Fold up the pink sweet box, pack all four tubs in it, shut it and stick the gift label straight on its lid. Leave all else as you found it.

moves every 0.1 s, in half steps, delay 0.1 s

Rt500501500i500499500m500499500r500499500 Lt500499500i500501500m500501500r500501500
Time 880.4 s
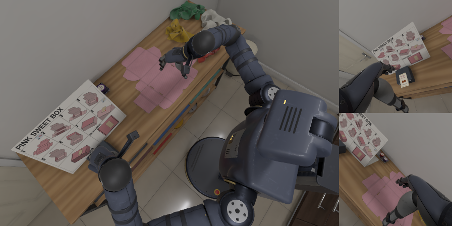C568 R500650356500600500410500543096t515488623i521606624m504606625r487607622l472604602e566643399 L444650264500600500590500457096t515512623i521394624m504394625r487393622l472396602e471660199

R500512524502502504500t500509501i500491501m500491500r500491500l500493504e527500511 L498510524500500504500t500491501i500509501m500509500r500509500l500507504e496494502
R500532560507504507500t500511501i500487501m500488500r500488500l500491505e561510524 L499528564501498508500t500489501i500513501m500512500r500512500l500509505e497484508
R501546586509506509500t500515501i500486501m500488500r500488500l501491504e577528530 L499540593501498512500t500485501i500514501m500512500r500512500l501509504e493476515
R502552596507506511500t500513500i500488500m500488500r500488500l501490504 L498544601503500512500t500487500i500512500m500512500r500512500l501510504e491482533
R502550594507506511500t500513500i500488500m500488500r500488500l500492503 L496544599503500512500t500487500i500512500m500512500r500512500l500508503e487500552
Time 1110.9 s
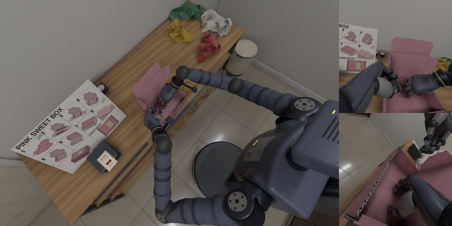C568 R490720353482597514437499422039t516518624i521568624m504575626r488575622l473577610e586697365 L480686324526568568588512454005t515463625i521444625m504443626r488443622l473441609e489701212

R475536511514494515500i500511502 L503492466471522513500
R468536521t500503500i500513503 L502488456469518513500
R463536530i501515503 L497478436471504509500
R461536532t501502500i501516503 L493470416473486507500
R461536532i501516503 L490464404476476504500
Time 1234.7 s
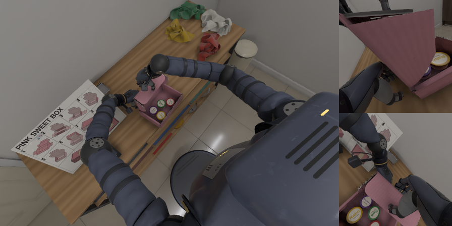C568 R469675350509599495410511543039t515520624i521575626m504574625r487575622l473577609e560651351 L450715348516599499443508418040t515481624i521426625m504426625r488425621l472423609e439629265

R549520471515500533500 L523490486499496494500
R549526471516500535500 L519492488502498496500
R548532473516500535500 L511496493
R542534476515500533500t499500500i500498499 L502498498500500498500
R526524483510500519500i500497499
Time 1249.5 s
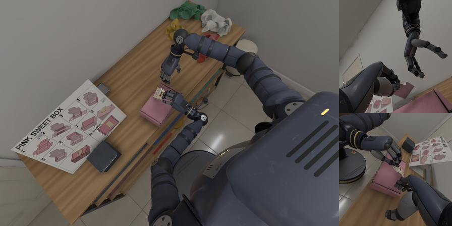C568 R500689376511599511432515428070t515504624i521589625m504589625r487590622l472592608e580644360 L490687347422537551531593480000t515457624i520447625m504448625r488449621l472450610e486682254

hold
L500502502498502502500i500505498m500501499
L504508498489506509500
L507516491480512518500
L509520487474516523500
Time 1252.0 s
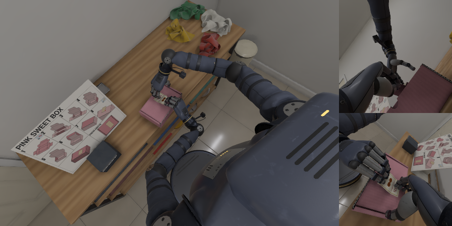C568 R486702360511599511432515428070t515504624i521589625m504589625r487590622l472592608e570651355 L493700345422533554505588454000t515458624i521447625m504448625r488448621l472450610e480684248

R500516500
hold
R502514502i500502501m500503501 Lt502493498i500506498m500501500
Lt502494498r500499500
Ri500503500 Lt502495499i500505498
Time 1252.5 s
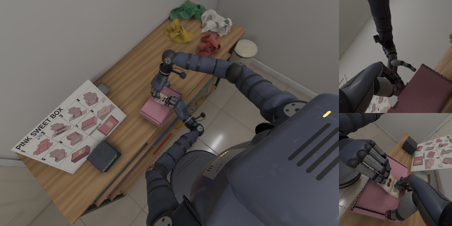C568 R485702360509599510432514428068t515504624i521587626m504587625r487590622l472592608e570652354 L493700345422533554505588454000t515458624i521447625m504448625r488448621l472450610e480684248

Ri500504500m499504501 Lt500498500i499501500m500500499r499500500
Lt500501500i499499500m500499500r500499500l500499500
Ri500504500 Lt500502500i500497500m500497500r500498500l500497500
Rm499504501 Lt500503499i500496499m500496500r501496500l500496500
Ri500504499m500505501 Lt500504500i500495500m500495500r500495500l500495500
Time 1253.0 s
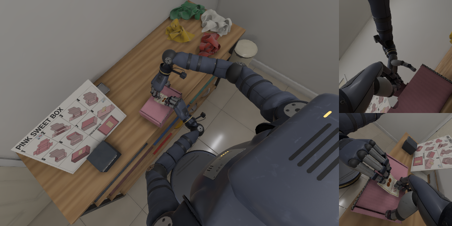C568 R485702360509599510432513428069t515504624i521588626m504588625r487590622l472592608e570652354 L494700345422533554505588454000t515460624i521446625m504446625r488446621l472448610e480684248

Lt500506500i500495500m500494500r500495500l500490500
Ri500505499 Lt500507500i500497501r499496501l500492500
Lt499507500l500494500
Ri500502500m499506501 Li500499500l500497500
Lt498504500r500499500
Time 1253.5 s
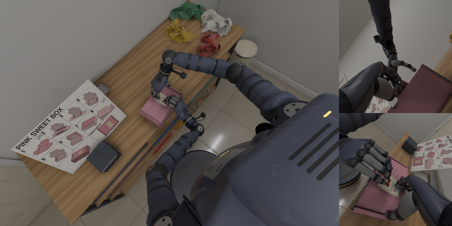C568 R485702360509599510432513428070t515504624i521591625m504588625r487590622l472592608e570652354 L494700345422533554505588454012t516467624i521440625m504440625r487440622l472438610e480684248

Rm499506502
Ri500500501 L498500500
Ri500499501m499507502 L504500498t498500500
L509500493t498499500
Ri501498500 L515500490t498498500
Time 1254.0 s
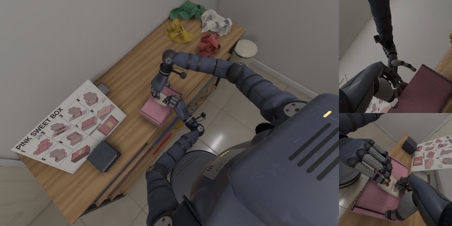C568 R485702360509599510432513428070t515504624i521592626m504588625r487590622l472592608e570652354 L494700345422533554505588454016t516471624i521440625m504440625r487439622l472437610e480684248

Rm499508501 L519498488t498497500e504500500
Ri500497500 L523498488t498495500
Rm499508501 L523498488
L525498487t499494499
L519498490t501497499
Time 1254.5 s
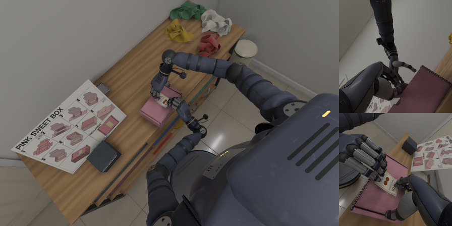C568 R485702360509599510432513428070t515504624i521589626m504590625r487590622l472592608e570652354 L498700342422533554505588454013t513468625i521440625m504440625r487439622l472437610e482685248

hold
Rm499505502 L498502500t502501500
Ri500501500 Lt501501500
Rm499505502
Rm499505502
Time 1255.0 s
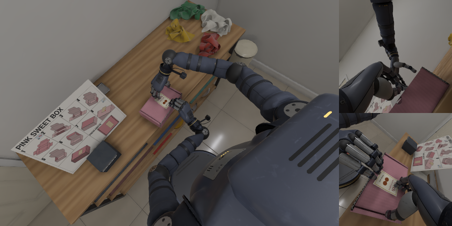C568 R485702360509599510432513428070t515504624i521589626m504590625r487590622l472592608e570652354 L500699340422533554505588454012t515467624i521440625m504440625r487439622l472437610e483685247

Rm499504502
hold
L496502504
Rm499504501
hold
L498502502
hold
L490500503499500492500
L476498504500502480500
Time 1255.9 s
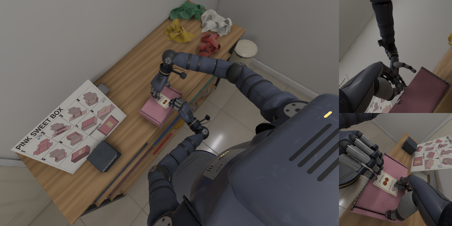C568 R485702360508599510432513428071t515504624i521590626m504590625r487590622l472592608e570652354 L500700341423533554506588454012t515467624i521440625m504440625r487439622l472437610e483685247

L465496508501502470500
L463496508501502466500
Rm500503502 L470500505499502474500
L482508504501500486500
L492512505500500496500
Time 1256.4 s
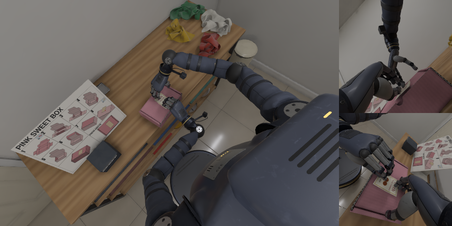C568 R485702359509599510432513428070t515504624i521590626m504590625r487590622l472592608e570652354 L492700342434551555526585454012t515467624i521440625m504440625r487439622l472437610e477685244

Rm499503501 L497514506
L499512506
L501506506
L503504508
L503502510
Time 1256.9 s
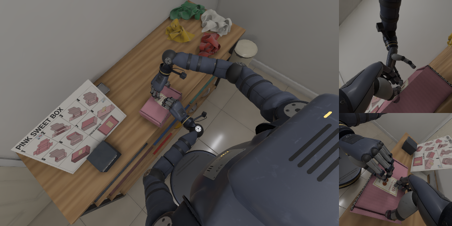C568 R485702359509599510432513428070t515504624i521589626m504590625r487590622l472592608e570652354 L492702343434551555526584453011t515466624i521440625m504440625r487439622l472437610e478685244

L503502510
L503502510
Lt501502501
L500502504
Ri499499499
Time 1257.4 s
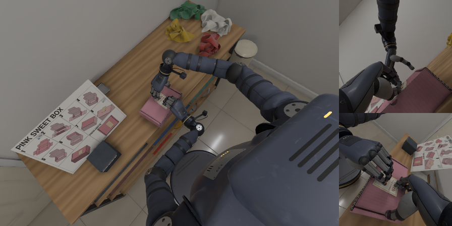C568 R485702359509599510432513428070t515504624i521590626m504590625r487590622l472592608e570652354 L493702344434551555526584453011t515466624i521440625m504440625r487439622l472437610e479685245

hold
Rm500502502 Lt501503500
Ri500501500
L498504504
Lt501503501
L499504506
Rm499502501 L499506506t501504501
L499506508t501505501
L501504508
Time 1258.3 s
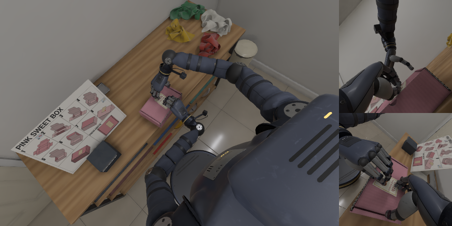C568 R485702359508599510432513428070t515504624i520590625m504589625r487590622l472592608e570652354 L493702345434551555526584453010t515465624i521440625m504440625r487439622l472437610e480685246

L501504508t502506502
L501504508
L499504510t503506502
L499504510
L499506510t503507501
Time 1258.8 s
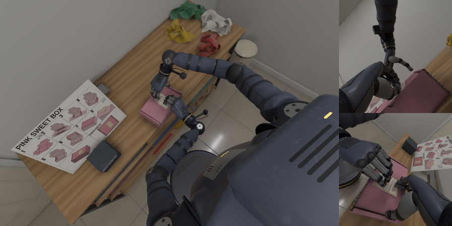C568 R485702359509599510432513428070t515504624i520590625m504589625r487590622l472592608e570652354 L494702346434551555526584453011t514465624i521440625m504440625r487439622l472437610e481685247

hold
L499504506
Lt503508502
Rm500502502
hold
L498498502t504508502
L496482500e486494501
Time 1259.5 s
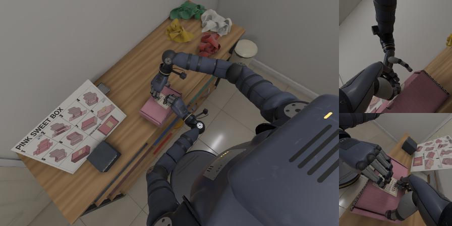C568 R485702359509599510432513428070t515504624i520590625m504589625r487590622l472592608e570652354 L494702347434551555526584453011t515466624i521440625m504440625r487439622l472437610e481685247

Rm500503501 L484476486e471496491
L466478461t499500500
L454490442t497495499
L448496439t497494498
L446502439
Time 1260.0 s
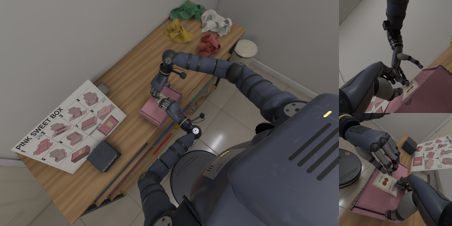C568 R485702360508599510432513428070t515504624i520590625m504590625r487590622l472592608e570652354 L487697337434551555527584453016t516470625i521440625m504440625r487439622l472437610e472685241

L446506441e446492443
L457512456t500499500
Rm499502502 L478520480
L496526498
L500528504
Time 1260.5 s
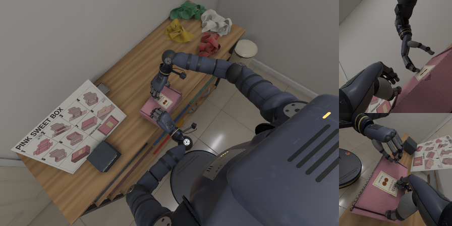C568 R485702359509599510432513428070t515504624i520590625m504589625r487590622l472592608e570652354 L477700326434551555527584453012t515467624i521440625m504440625r487439622l472437610e462684228

R504514500 L498522504
R503512494 L498514502
R513512485 Lt501505501
R526512477m501504501e529502505 Lt501507502
R537512472 Lt501509502
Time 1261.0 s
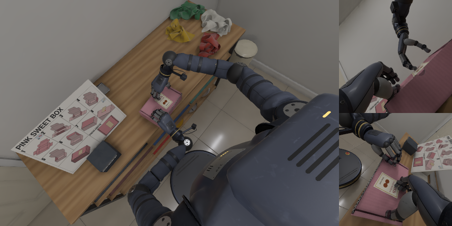C568 R486702357509599511431514429069t515504624i520590625m502588626r487590622l472592608e572653354 L478703326434551555527585454006t515461623i521440625m504440625r487439622l472437610e463685228

R541512470m502504500 Lt501510503
R539512470 Lt501511503
R539512472m503503500 Lt501512503
R540512474 Lt502513503
R540512474 Lt502514503
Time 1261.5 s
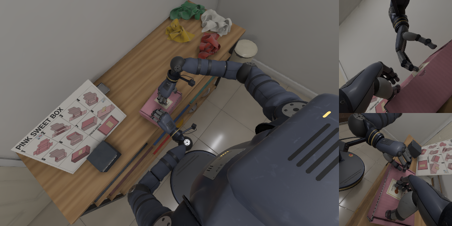C568 R496702350509599511431514429071t515504624i520590625m504590625r487590622l472592608e582654355 L478703326434551555527585454007t515462623i521440625m504440625r487439622l472437610e463685228

R537510484m502502501 Lt502515503
R531510507 Lt502516503
R515510525m501501502 Lt502516503
R491510533m501498502 Lt502517503
R473510535m499494502 Lt501517503
